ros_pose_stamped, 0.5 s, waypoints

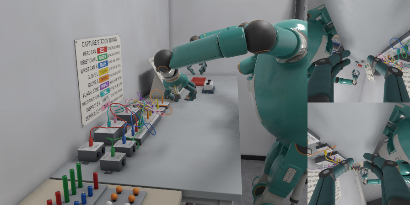R 415 -308 1005, -12 74 -67, -97 7 25, 23, tips 0 -21 145, 12 19 147, -12 19 147. L 404 308 997, -15 -72 -68, 97 3 -25, 40, tips 0 29 146, 12 -28 147, -12 -28 147. Base. Camera 229 1506 1275, 23 -94 -24, -97 -23 -3
right_pose: {position: {x: 0.4147, y: -0.3083, z: 1.0047}, orientation: {x: -0.586, y: 0.700, z: 0.351, w: 0.209}}
right_gripper: {position: 0.0227}
right_thumb: {thumb_x: 0.0000, thumb_y: -0.0206, thumb_z: 0.1455}
right_index: {index_x: 0.0115, index_y: 0.0193, index_z: 0.1468}
right_middle: {middle_x: -0.0115, middle_y: 0.0192, middle_z: 0.1467}
left_pose: {position: {x: 0.4043, y: 0.3085, z: 0.9972}, orientation: {x: 0.602, y: 0.692, z: -0.349, w: 0.194}}
left_gripper: {position: 0.0401}
left_thumb: {thumb_x: 0.0000, thumb_y: 0.0295, thumb_z: 0.1460}
left_index: {index_x: 0.0115, index_y: -0.0279, index_z: 0.1466}
left_middle: {middle_x: -0.0115, middle_y: -0.0277, middle_z: 0.1469}
base: {forward: 0.0000, left: 0.0000, turn_left: 0.000}

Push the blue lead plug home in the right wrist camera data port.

finished: true
